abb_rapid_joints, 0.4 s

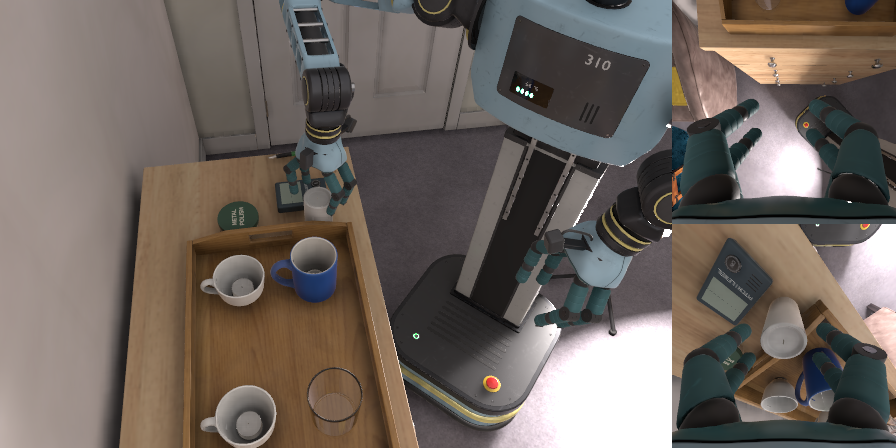R joints 29 86 -41 137 -107 80 141, 353 -295 104, 12 0 -99, 0 100 0, 67, tips 18 -42 131, 19 42 131, -19 42 131, -19 -42 131. L joints 132 58 -124 135 -83 58 -62, 400 129 220, 27 -27 -93, -70 -71 0, 51, tips 19 34 131, 19 -34 131, -19 -34 131, -19 34 131. Torso joints 742. Camera 883 133 873, -50 -37 -78, -59 80 0
T_ROB_R: MoveAbsJ [29.4,85.6,-41.2,136.9,-106.8,80.3,140.6], vmax, fine, tool0;
T_ROB_R: g_MoveTo 67.2;
T_ROB_R: Set_thumb [18.4,-41.8,131.3];
T_ROB_R: Set_index [18.6,41.7,131.3];
T_ROB_R: Set_middle [-18.6,41.8,131.1];
T_ROB_R: Set_ring [-18.6,-41.9,131.3];
T_ROB_L: MoveAbsJ [131.9,58.3,-123.6,134.9,-83.2,58.1,-62.4], vmax, fine, tool0;
T_ROB_L: g_MoveTo 51.1;
T_ROB_L: Set_thumb [18.6,33.5,131.1];
T_ROB_L: Set_index [18.6,-33.8,131.2];
T_ROB_L: Set_middle [-18.6,-33.9,131.0];
T_ROB_L: Set_ring [-18.6,34.1,130.9];
Set_torso [741.7];

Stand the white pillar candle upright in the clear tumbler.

T_ROB_R: MoveAbsJ [28.0,85.1,-42.4,136.3,-109.2,78.8,140.8], vmax, fine, tool0;
T_ROB_R: Set_thumb [18.4,-41.5,131.1];
T_ROB_R: Set_index [18.6,41.5,131.1];
T_ROB_R: Set_middle [-18.6,42.3,131.0];
T_ROB_R: Set_ring [-18.6,-42.2,131.3];
T_ROB_L: g_MoveTo 51.5;
T_ROB_L: Set_thumb [18.6,33.6,130.9];
T_ROB_L: Set_index [18.6,-33.6,131.1];
T_ROB_L: Set_middle [-18.6,-34.2,131.0];
